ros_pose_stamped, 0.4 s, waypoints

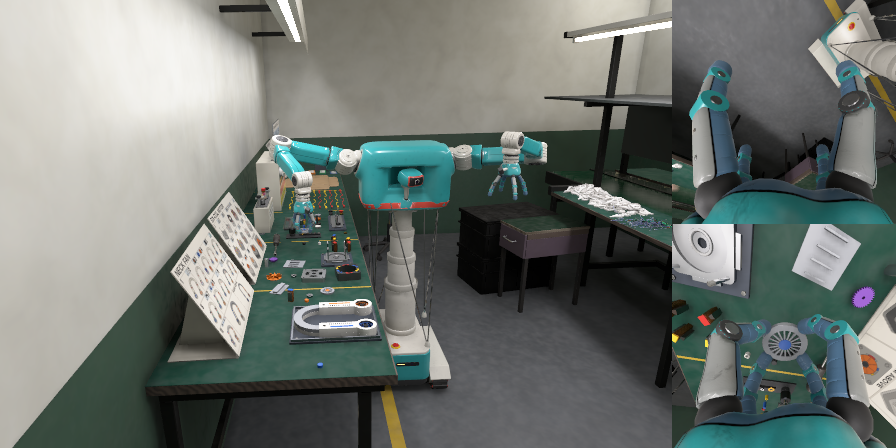R 326 -478 924, -1 0 -100, -52 -85 0, 44, tips 0 -27 123, 29 0 122, 0 30 123, -29 0 123. L 394 359 1071, 0 0 -100, 0 -100 0, 126, tips 0 73 123, 73 0 123, 0 -73 123, -73 0 123. Base. Camera 2180 -397 1516, -95 3 -30, 4 100 -2
right_pose: {position: {x: 0.3261, y: -0.4782, z: 0.9240}, orientation: {x: 0.963, y: -0.270, z: -0.002, w: 0.001}}
right_gripper: {position: 0.0444}
right_thumb: {thumb_x: 0.0000, thumb_y: -0.0275, thumb_z: 0.1228}
right_index: {index_x: 0.0285, index_y: 0.0000, index_z: 0.1224}
right_middle: {middle_x: 0.0000, middle_y: 0.0304, middle_z: 0.1227}
right_ring: {ring_x: -0.0292, ring_y: 0.0000, ring_z: 0.1229}
left_pose: {position: {x: 0.3939, y: 0.3594, z: 1.0710}, orientation: {x: -1.000, y: 0.000, z: 0.001, w: 0.000}}
left_gripper: {position: 0.1261}
left_thumb: {thumb_x: 0.0000, thumb_y: 0.0727, thumb_z: 0.1231}
left_index: {index_x: 0.0728, index_y: 0.0000, index_z: 0.1231}
left_middle: {middle_x: 0.0000, middle_y: -0.0728, middle_z: 0.1231}
left_ring: {ring_x: -0.0728, ring_y: 0.0000, ring_z: 0.1231}
base: {forward: 0.0000, left: 0.0000, turn_left: 0.000}

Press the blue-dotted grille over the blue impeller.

right_pose: {position: {x: 0.3390, y: -0.4328, z: 0.9245}, orientation: {x: 0.856, y: -0.518, z: -0.003, w: 0.001}}
right_gripper: {position: 0.0295}
right_thumb: {thumb_x: 0.0000, thumb_y: -0.0165, thumb_z: 0.1189}
right_index: {index_x: 0.0133, index_y: 0.0000, index_z: 0.1169}
right_middle: {middle_x: 0.0000, middle_y: 0.0141, middle_z: 0.1171}
right_ring: {ring_x: -0.0123, ring_y: 0.0000, ring_z: 0.1172}
left_pose: {position: {x: 0.3937, y: 0.3595, z: 1.0711}, orientation: {x: -1.000, y: -0.001, z: 0.001, w: 0.000}}
